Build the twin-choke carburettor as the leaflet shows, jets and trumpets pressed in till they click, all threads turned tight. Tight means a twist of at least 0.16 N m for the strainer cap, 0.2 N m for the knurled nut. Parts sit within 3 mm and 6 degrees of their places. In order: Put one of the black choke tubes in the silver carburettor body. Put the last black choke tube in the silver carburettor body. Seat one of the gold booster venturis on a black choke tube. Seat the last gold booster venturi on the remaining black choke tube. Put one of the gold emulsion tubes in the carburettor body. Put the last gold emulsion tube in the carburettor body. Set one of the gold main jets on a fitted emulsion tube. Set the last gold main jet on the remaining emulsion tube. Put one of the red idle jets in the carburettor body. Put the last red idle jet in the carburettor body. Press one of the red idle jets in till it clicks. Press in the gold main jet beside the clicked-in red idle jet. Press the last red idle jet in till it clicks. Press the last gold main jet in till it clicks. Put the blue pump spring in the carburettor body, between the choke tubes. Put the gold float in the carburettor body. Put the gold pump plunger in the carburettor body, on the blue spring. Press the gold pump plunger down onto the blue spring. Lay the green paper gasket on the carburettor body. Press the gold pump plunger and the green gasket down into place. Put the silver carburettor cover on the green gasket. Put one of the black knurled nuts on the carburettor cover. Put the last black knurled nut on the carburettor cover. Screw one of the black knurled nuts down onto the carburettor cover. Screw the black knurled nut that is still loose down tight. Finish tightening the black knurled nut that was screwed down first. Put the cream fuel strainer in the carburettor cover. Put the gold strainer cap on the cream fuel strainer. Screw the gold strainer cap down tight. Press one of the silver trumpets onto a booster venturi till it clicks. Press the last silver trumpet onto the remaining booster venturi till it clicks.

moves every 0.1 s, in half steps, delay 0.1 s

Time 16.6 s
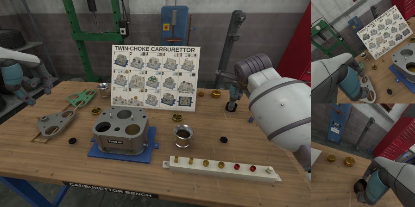C536 R593600386502600503556496582027t521525653i522591655m509554593e589578252 L410560343500600500480500402023t521472653i523412654m509446593e307540265

Rt500504499i500496499m500500499
Rt501509499i501491499m500499496
Rt501511498i502489498
Rm500500496
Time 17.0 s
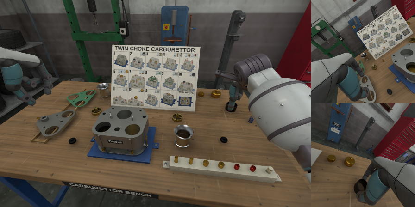C536 R593601386502600503556496582026t521526653i522589654m509554591e589578252 L410560343500600500480500402023t521472653i523412654m509446593e307540265

R500498500t501515497i502486497m500500496
R499482499t502522495i503479495m500500496
R493466496t502524495i503478495m500500496
R471458485500498500500m500500496
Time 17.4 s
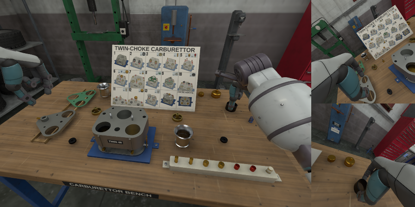C536 R593600386502600503556496582024t521527653i523588654m509554586e589578252 L410560343500600500480500402023t521472653i523412654m509446593e307540265

R444462469i503478495m500500496
R417462455500496500500m500500496e512502487
R398462446499496501500e511500488
R389462441497496500500i503477494m500501498
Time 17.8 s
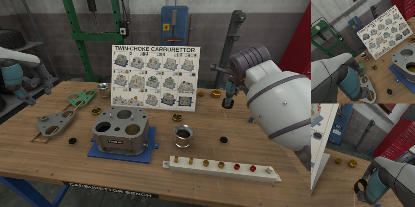C536 R582591381502600504555495583023t521527653i523588655m509554581e591577250 L410560343500600500480500402023t521472653i523412654m509446593e307540265

R388462440497496500500
R386462441499496501500
R386462441497496503500e487498515
R386462441496496502500
